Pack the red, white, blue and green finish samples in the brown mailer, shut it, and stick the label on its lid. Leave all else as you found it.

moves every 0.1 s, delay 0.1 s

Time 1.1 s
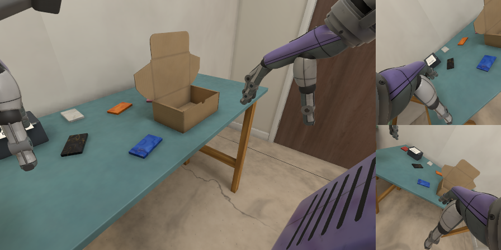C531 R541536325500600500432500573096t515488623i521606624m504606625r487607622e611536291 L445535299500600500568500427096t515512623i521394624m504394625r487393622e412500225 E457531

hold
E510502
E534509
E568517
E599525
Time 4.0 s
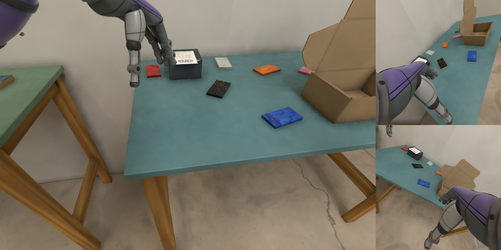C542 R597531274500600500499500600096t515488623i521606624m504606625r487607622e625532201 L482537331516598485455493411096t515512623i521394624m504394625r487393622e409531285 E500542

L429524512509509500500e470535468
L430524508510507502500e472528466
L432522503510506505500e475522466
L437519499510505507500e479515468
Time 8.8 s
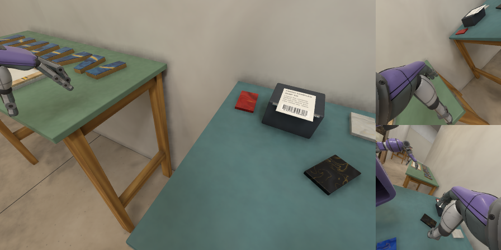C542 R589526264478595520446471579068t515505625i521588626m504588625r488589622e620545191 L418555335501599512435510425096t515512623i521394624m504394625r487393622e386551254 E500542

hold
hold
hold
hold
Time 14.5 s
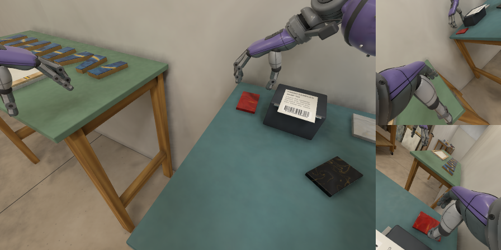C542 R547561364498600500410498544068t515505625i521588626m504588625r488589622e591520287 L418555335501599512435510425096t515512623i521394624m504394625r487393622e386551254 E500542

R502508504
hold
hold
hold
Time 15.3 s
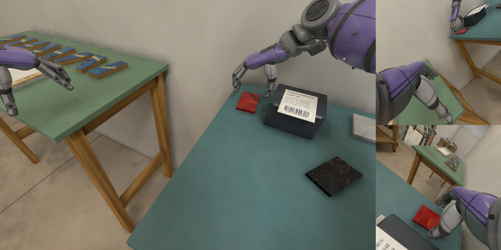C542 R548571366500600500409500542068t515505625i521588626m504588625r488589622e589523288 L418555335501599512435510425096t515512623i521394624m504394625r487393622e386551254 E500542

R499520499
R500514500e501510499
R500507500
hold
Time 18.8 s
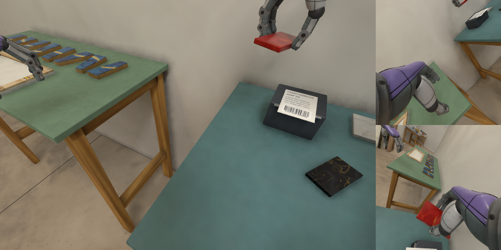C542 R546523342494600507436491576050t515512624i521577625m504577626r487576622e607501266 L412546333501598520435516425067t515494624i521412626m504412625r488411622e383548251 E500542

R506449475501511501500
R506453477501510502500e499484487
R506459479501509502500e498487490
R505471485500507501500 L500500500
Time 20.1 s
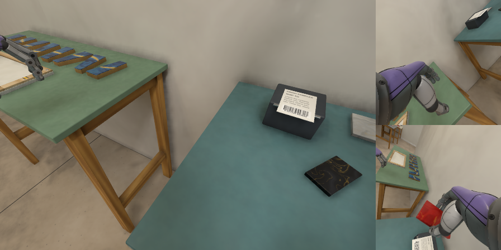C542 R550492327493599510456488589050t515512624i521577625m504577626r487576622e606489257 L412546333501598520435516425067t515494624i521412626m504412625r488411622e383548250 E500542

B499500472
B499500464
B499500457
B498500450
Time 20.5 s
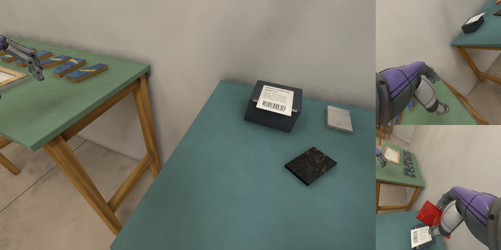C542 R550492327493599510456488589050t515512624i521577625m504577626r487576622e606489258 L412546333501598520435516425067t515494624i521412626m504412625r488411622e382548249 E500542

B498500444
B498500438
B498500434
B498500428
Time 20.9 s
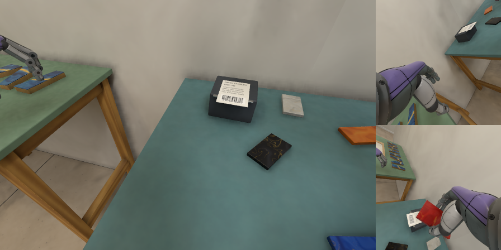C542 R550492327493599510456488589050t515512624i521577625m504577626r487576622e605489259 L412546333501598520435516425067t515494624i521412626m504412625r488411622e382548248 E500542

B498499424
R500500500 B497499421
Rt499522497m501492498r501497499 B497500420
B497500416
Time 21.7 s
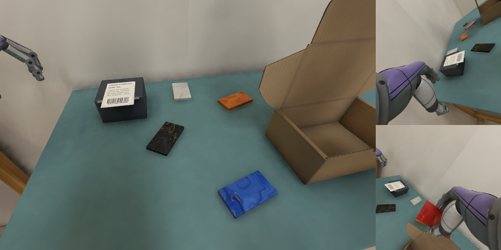C542 R550492327492599510456488589050t514512624i522576625m505577626r488575621e605490260 L412546333501598520435515425067t515494624i521412626m504412625r488411622e382548247 E500542

B497500422
Rt502522497i499488499r500499500 B498500423
B498499429
B498499434
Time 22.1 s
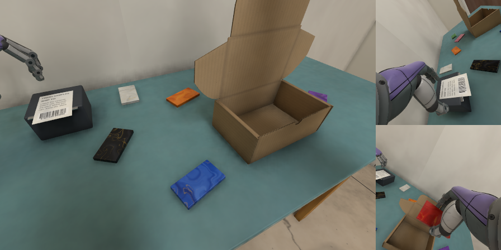C542 R550492327492599510456488589050t514512624i521576626m505577626r488575621e605490259 L412546333501598520435515425067t515494624i521412626m504412625r488411622e382548248 E500542

B498500439
B498500445
R499500500500500499500 B498500451
B499500458
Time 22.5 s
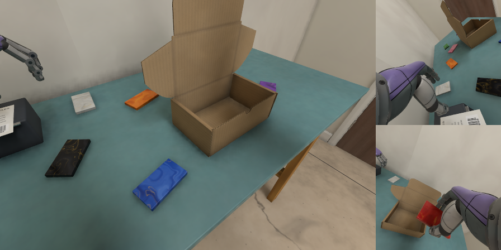C542 R550492327493599510455488589050t514512624i521576626m505577626r488575621e606490258 L412546333501598520435515425067t515494624i521412626m504412625r488411622e382548249 E500542

B499500466
B499500474
B499500480
B500500489
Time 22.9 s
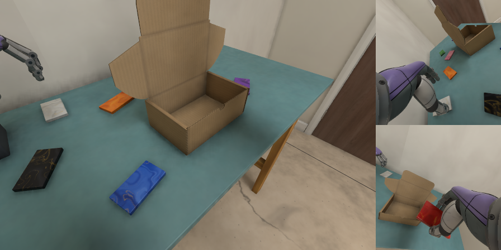C542 R550492327493599510455488589050t514512624i521576626m505577626r488575621e606489257 L412546333501598520435515425067t515494624i521412626m504412625r488411622e383548250 E500542

hold
Rt503522497i499488498
hold
hold
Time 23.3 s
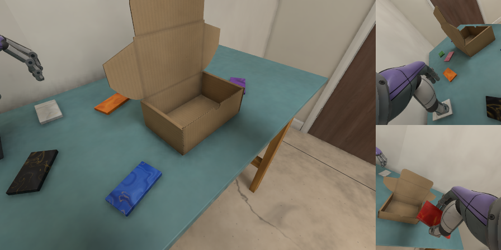C542 R550492327493599510455488589050t515512624i521577626m505577626r488575621e607489256 L412546333501598520435516425067t515494624i521412626m504412625r488411622e383548251 E500542

hold
hold
Le498496497
Le493486491
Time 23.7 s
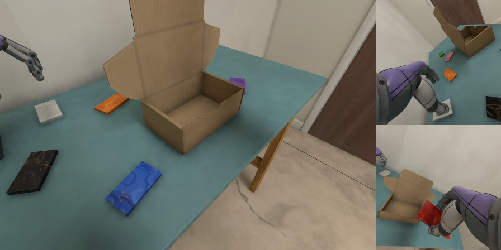C542 R550492327493599510455488589050t516512624i521577626m504577626r488574621e607489256 L412546333501598520435516425067t515494624i521412626m504412625r488411622e383548251 E500542

Le490479486
Le491477487
Rt500522496m500492497r500500501 Le492478486
L500500500e494481488
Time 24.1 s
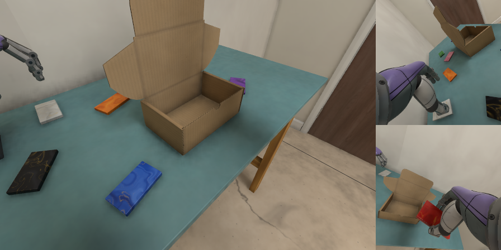C542 R550492327493599510455488589050t516512624i521577626m504577626r488574621e607489256 L412546333500598520435515425067t515494624i521412626m504412625r488411622e380540246 E500542

Le496485491
Le497486493
Rt500522497m500492498r500498500 Le497487493
Le498488496
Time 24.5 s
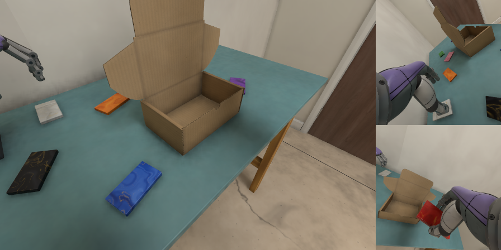C542 R550493327493599510455488589050t516512624i520577626m504577625r488575622e607489256 L412546333501598520435515425067t515494624i521412626m504412625r488411622e378533242 E500542

Le498490496
Le498491496
Re500500500 Le499491496
hold
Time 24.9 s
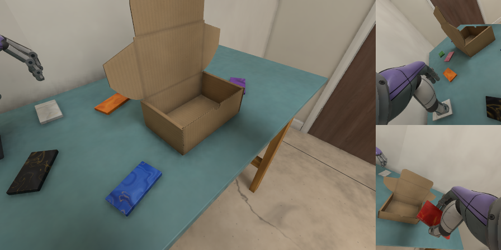C542 R550492327493599510455488589050t516512624i520577626m504577625r488574622e607489256 L412546333501598520435516425067t515494624i521412626m504412625r488411622e378529240 E500542

Re500500500 Le500492497
hold
Re500500500 Le500491497
hold
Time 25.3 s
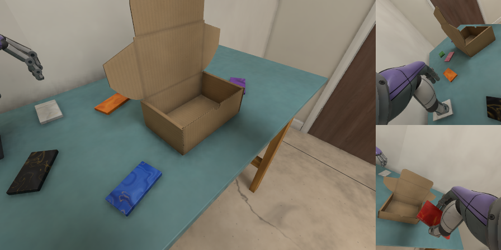C542 R550492327493599510455488589050t516512624i520577626m504577625r488574622e607489256 L412545333501598520435516425067t515494624i521412626m504412625r488411622e377525239 E500542

Re500500500 Le500491497
hold
Le501492497
hold
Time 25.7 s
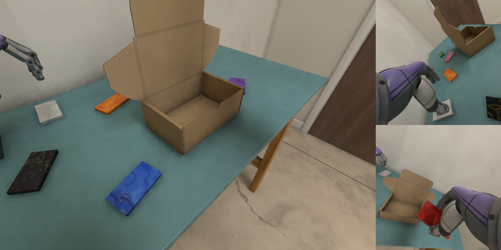C542 R550493327493599510455488589050t516512624i520577626m504577625r488574622e607489256 L412546333501598520435516425067t515494624i521412626m504412625r488411622e377522238 E500542

hold
hold
Rt499522497i500488497
hold
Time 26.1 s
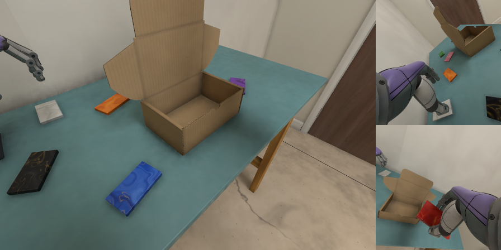C542 R550493327493599510455488589050t516512624i520576626m504577625r488574622e607490256 L412546333501598520435516425067t515494624i521412626m504412625r488411622e377521238 E500542

hold
Le499505501
hold
Le499508503
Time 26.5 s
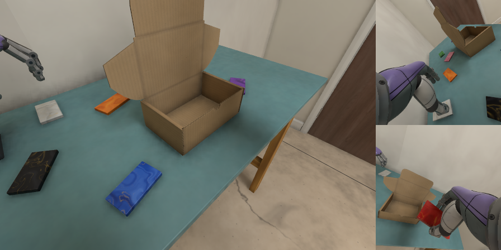C542 R550493327493599510455488589050t514512624i521576625m504576625r488574622e607489256 L412546333501598520435516425067t515494624i521412626m504412625r488411622e377522238 E500542

hold
Re501501500 Le500509503
hold
Re501501500 Le500509503
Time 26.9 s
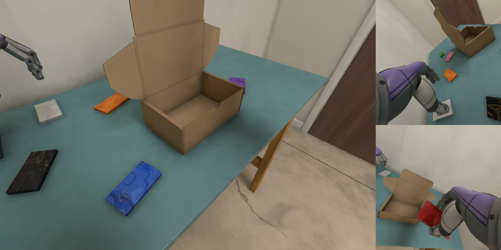C542 R550492327493599510455488589050t514512624i521576625m504577625r488574622e607489256 L412545333501598520435516425067t515494624i521412626m504412625r488411622e377524239 E500542

Re500501500 Le501510504
Re500500499 Le501510504
Re500499499 Le501509504
Le502510505
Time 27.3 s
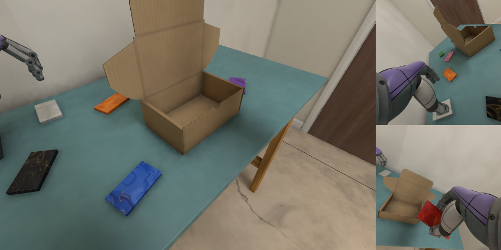C542 R550492327493599510455488589050t514512624i521576625m504577625r488574622e607490257 L412546333501598520435516425067t515494624i521412626m504412625r488411622e378528240 E500542

Le502511506
Le502512505
Rt502522497 Le502512505
Le503514507
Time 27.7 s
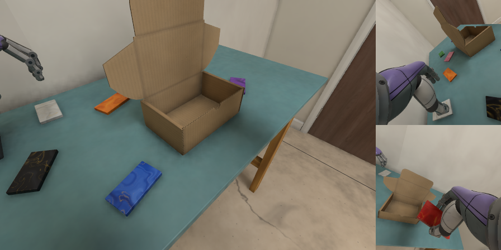C542 R550492327493599510455488589050t514512624i521576625m504576625r488574622e607490256 L412546333501598520435516425067t515494624i521412626m504412625r488411622e378533242 E500542

Le505518510
Le507521513
Le508522513
Le511524517
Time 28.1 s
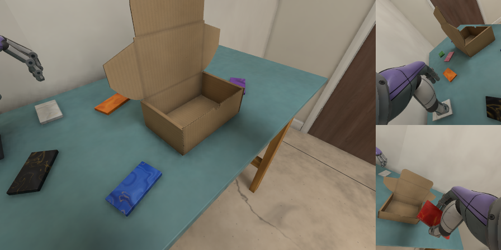C542 R550493327493599510455488589050t515512624i521576625m504576625r488574622e607489256 L412546333501598520435516425067t515494624i521412626m504412625r488411622e380541246 E500542

Le513524518
Le510517513
hold
hold
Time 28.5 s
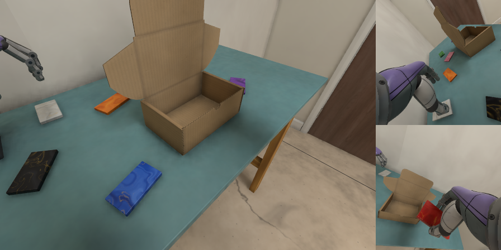C542 R550492327493599510455488589050t515512624i521576625m504576625r488574622e607489256 L412546333501598520435516425067t515494624i521412626m504412625r488411622e384550252 E500542

L499500500
L498503503499501500500
L496508508498502500500
L491515516496503501500
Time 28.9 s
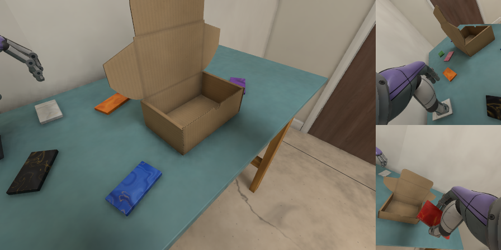C542 R550492327493599510455488589050t515512624i521576625m504576625r488574622e607490257 L411547334501598519435515426067t515494624i521412626m504412625r488411622e385550253 E500542

L487521522494505501500
L483527529493506501500
L481530532492507502500
L482529530492506502500
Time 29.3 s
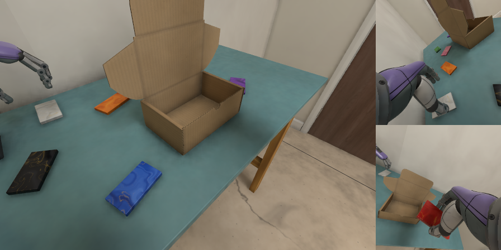C542 R550492327493599510455488589050t515512624i521576625m504576625r488574622e607490256 L405557343501600510429508430067t515494624i521412626m504412625r488411622e389550261 E500542

L485525526494505502500
L489518518496504501500
L493510511498503501500
L497504505499501501500
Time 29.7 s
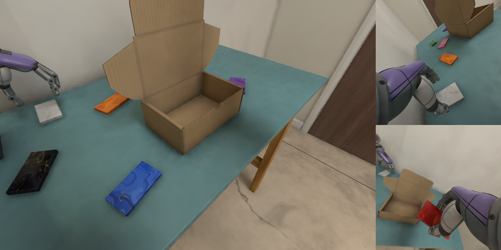C542 R550492327493599510455488589050t515512624i521576625m504576625r488574622e607489256 L399566352501600500424501435067t515494624i521412626m504412625r488411622e398545274 E500542

L499501501
hold
Rt500523496i501488498m500493498r499498499
hold
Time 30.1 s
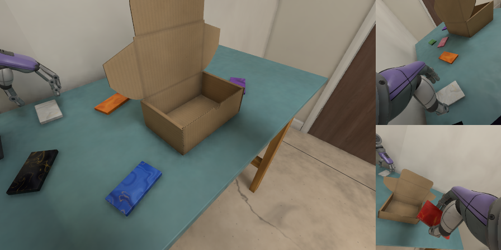C542 R550492327493599510455488589050t515512624i521576625m504576625r488574622e607490256 L398567353500600500424500436067t515494624i521412626m504412625r488411622e399543275 E500542

R501502501
R504506503501499501500t500522497e505503495
R507513505503499502500e509506491
R510519507505498503500e514510487
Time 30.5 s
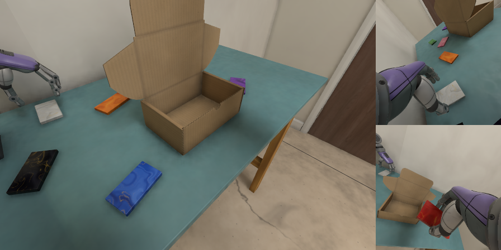C542 R551494328492599511455487588050t514512624i522576625m504577625r487573621e607490256 L398567353500600500424500435067t515494624i521412626m504412625r488411622e399543275 E500542

R513526508506497504500e517514484
R514533508507496505500e519517480
R514541507508495506500e520522478
R512546504508494506500e520525477
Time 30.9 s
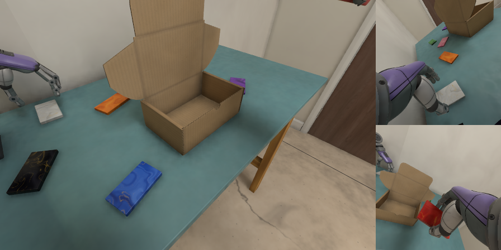C542 R556507332485597520452476584050t514512624i522576625m504577625r487573621e614496249 L398567353500600500424500435067t515494624i521412626m504412625r488411622e399543275 E500542

R509549500508493507500e518527478
R503549495509493507500t502522497e516529479
R497550491509493507500e514530480
R491546488508492508500e511528483
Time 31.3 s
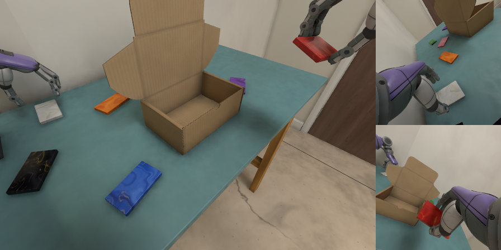C542 R558528332474592530447460575050t514512624i522576625m504577625r487573621e622507239 L398567353500600500424500435067t515494624i521412626m504412625r488411622e399543275 E500542

R486540485507493508500e508526486
R483533484506494507500e506521488
R482526484505495506500e504517491
R484518486504496504500e502513495
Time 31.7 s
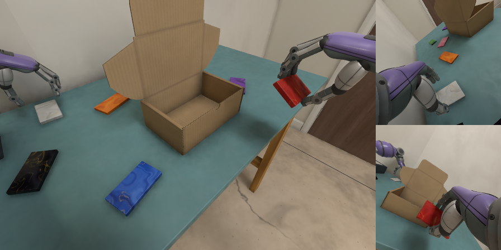C542 R551544325460585536445447565050t515512624i522576625m504577625r487573621e626518233 L398567353500600500424500435067t515494624i521412626m504412625r488411622e399543275 E500542

R487512489503497503500e502508495
R491507493502498502500
R496503497
R499501499
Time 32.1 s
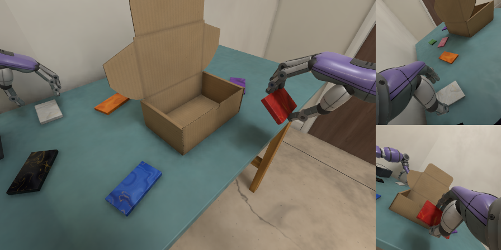C542 R547548322456581538445442560050t515512624i522576625m504577625r487573621e627522231 L398567353500600500424500435067t515494624i521412626m504412625r488411622e399543275 E500542

hold
hold
R501503495505500504500
R501505491510501508500
R500505491512501510500
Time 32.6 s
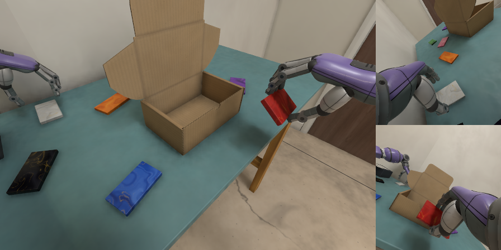C542 R546548321455581538445442560050t515512624i522576625m504577625r487573621e627527230 L398567353500600500424500435067t515494624i521412626m504412625r488411622e399543275 E500542

R498505494512500509500
R496504498510498506500i499488498m500492498r501500501
R493501502507497504500
R490498507504496501500
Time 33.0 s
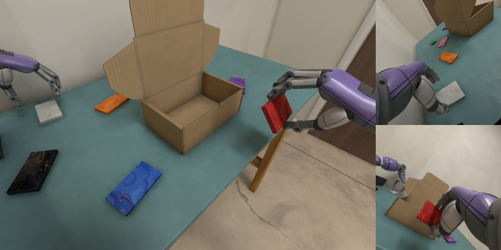C542 R545550319445565552455424547050t515512624i522576625m504577625r487573621e625552224 L398567353500600500424500435067t515494624i521412626m504412625r488411622e399543275 E500542

R488497511501496499500
R486495514499495496500t502523497r500499500e498496528
R485494516497494494500e494502534
R483492519495495492500e488508542
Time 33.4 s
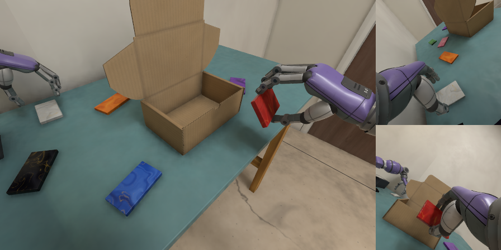C542 R540549323442565550451424542050t515512624i521576625m504577625r488573622e624553232 L398567353500600500424500435067t515494624i521412626m504412625r488411622e399543275 E500542

R480492522493495490500e483508549
R476493523491497488500e478503555
R471494524488499486500
R466497525485501483500t500522497r500499500
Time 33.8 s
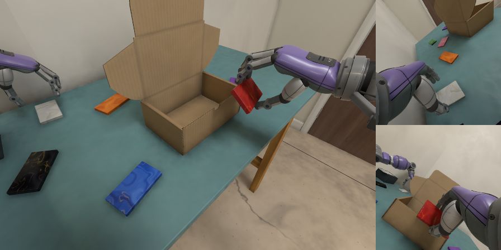C542 R531548331449577538437436545050t516512624i521576625m504577625r488573622e616556253 L398567353500600500424500435067t515494624i521412626m504412625r488411622e399543275 E500542

R462499525483503480500
R460502523482506478500
R461504521483508478500
R465506517484508481500
